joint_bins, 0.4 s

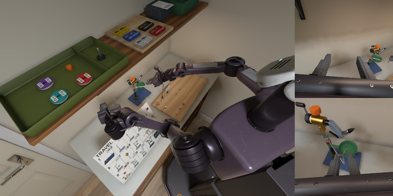R joints 81 13 -98 70 -25 -13 -86, 676 125 200, 56 56 -61, 71 -71 0, 18. L joints 37 -12 45 131 60 -108 77, 482 440 377, 94 -1 -35, -1 -100 -1, 60. Torso joints 835. Base. Camera 15 390 988, 55 -20 -81, -41 -91 -5

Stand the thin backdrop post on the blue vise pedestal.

129 131 128 133 127 126 129 42 128 128 128 128 128 128 128 140 128 128 128 128
